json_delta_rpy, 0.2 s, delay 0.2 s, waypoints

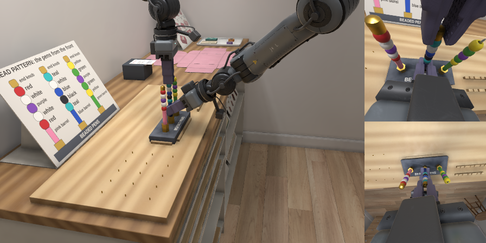R 325 -15 186, 0 0 -100, 6 -100 0, 13. L 324 -15 86, 84 -13 -53, -15 -99 0, 10. Base. Camera 65 935 502, 21 -88 -42, -98 -21 -4

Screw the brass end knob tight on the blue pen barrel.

{"right": {"position": {"x": -0.2, "y": 0.5, "z": -0.4}, "rotation": {"roll": 0.0, "pitch": 0.0, "yaw": 0.1}, "grip": 0.25}, "left": {"position": {"x": 0.1, "y": 0.3, "z": 0.4}, "rotation": {"roll": 0.0, "pitch": -0.1, "yaw": 0.1}, "grip": 0.00}, "base": {"forward": -0.1, "left": 0.0, "turn_left": 0.0}}
